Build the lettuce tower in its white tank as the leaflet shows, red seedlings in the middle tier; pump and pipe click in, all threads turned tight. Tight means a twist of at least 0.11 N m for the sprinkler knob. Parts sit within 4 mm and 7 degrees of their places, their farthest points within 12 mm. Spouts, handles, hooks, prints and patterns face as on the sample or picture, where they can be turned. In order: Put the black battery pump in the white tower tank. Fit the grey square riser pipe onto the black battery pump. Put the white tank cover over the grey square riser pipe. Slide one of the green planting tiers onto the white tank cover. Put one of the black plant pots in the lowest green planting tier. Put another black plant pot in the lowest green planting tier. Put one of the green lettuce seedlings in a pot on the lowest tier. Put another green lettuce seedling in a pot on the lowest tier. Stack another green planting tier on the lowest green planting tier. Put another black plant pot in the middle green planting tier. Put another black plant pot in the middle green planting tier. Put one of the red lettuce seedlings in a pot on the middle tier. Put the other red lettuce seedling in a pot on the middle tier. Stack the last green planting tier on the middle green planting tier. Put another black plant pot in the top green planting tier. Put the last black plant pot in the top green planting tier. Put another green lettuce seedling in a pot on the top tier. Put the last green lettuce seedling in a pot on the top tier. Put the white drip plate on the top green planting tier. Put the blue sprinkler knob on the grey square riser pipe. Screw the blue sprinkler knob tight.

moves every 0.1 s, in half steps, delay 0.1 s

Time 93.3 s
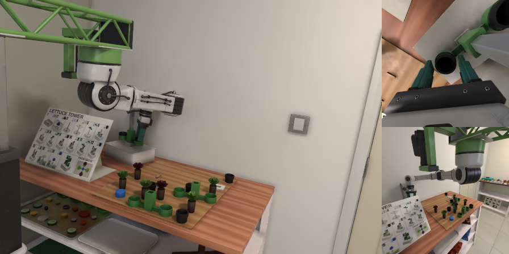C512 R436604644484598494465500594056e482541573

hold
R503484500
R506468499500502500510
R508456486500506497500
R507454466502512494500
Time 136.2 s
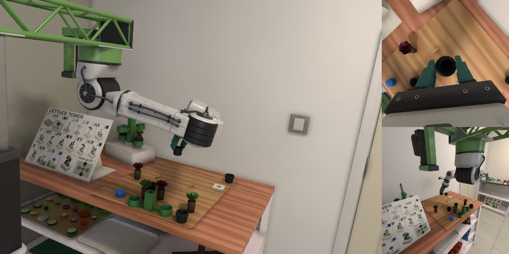C512 R488589587471587541582500558044e513543484

R441458588
R441460588
R439464589
R438466591
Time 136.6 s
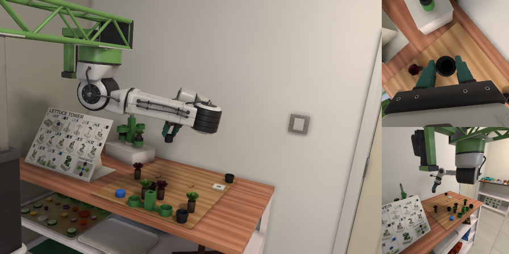C512 R475581606471587541582500558044e516536506

R439468589
R439468589
R438470591
R437474590
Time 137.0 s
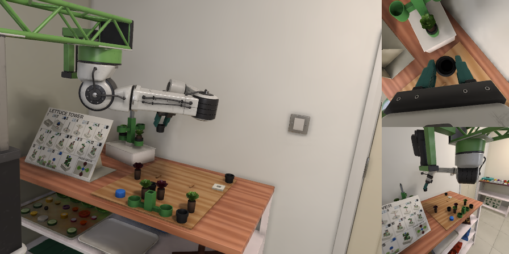C512 R462574625471587541582500558044e512530529

R438476591
R437480593
R437484593
R437490593
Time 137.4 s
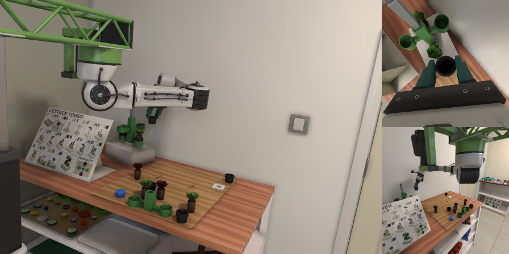C512 R449570645471587540582500558044e502526551

R438498591
R442514586
R449528576
R467536550
